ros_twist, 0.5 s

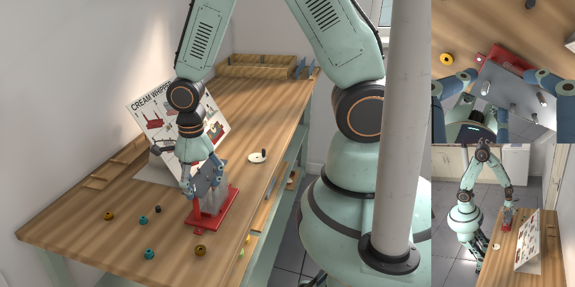R 346 69 932, -1 0 -100, 3 -100 0, 69, tips 0 -47 146, 35 19 146, -36 21 146. Base. Camera 4 651 1421, 38 -79 -49, -91 -40 -7

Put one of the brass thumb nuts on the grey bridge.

twist: {linear: {x: 0.000, y: 0.000, z: 0.064}, angular: {x: 0.00, y: 0.00, z: 0.00}}
gripper: {position: 0.102}
thumb: {thumb_x: 0.000, thumb_y: -0.024, thumb_z: 0.001}
index: {index_x: 0.032, index_y: 0.018, index_z: 0.000}
middle: {middle_x: -0.030, middle_y: 0.016, middle_z: 0.000}
cmd_vel: {linear: {x: 0.000, y: 0.000}, angular: {z: 0.000}}
